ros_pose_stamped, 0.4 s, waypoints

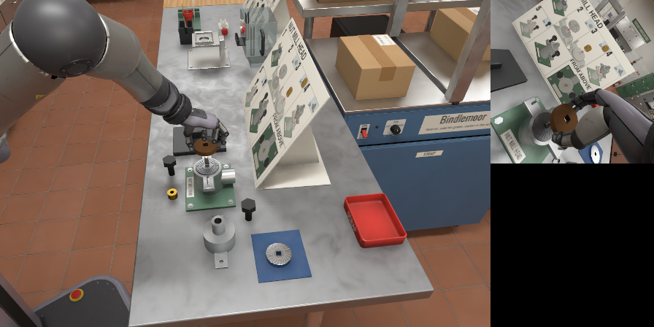R 482 -164 943, 0 0 -100, 96 -29 0, 47, tips 13 9 104, 20 69 105, 5 68 105, -8 36 47. Base. Camera 171 -750 1491, 43 60 -68, 81 -59 -1
pose: {position: {x: 0.4825, y: -0.1635, z: 0.9428}, orientation: {x: -0.804, y: -0.594, z: -0.001, w: 0.001}}
gripper: {position: 0.0472}
thumb: {thumb_x: 0.0132, thumb_y: 0.0088, thumb_z: 0.1044}
index: {index_x: 0.0201, index_y: 0.0690, index_z: 0.1055}
middle: {middle_x: 0.0049, middle_y: 0.0683, middle_z: 0.1054}
ring: {ring_x: -0.0084, ring_y: 0.0360, ring_z: 0.0474}
base: {forward: 0.0000, left: 0.0000, turn_left: 0.000}

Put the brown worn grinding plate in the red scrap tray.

pose: {position: {x: 0.5046, y: -0.2448, z: 0.9440}, orientation: {x: -0.716, y: -0.699, z: 0.000, w: 0.002}}
gripper: {position: 0.0326}
thumb: {thumb_x: 0.0141, thumb_y: 0.0272, thumb_z: 0.1020}
index: {index_x: 0.0191, index_y: 0.0604, index_z: 0.1045}
middle: {middle_x: 0.0049, middle_y: 0.0587, middle_z: 0.1033}
ring: {ring_x: -0.0084, ring_y: 0.0361, ring_z: 0.0472}
